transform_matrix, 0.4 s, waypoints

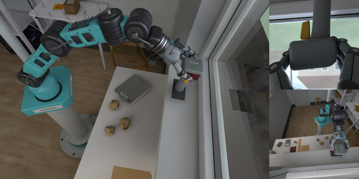R 680 -342 523, 72 -37 -58, 46 89 0, 70, tips 0 -44 122, 19 36 123, 0 41 123, -19 40 123. Camera 409 -639 924, 14 53 -84, 97 -24 1
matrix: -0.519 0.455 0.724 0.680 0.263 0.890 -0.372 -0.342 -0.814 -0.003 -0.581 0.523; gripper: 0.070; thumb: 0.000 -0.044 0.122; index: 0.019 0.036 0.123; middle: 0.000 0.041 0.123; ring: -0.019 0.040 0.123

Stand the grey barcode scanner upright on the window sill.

matrix: -0.514 0.451 0.729 0.680 0.263 0.892 -0.367 -0.340 -0.816 0.003 -0.578 0.520; gripper: 0.055; thumb: 0.000 -0.015 0.118; index: 0.019 0.020 0.121; middle: 0.000 0.023 0.121; ring: -0.019 0.021 0.121
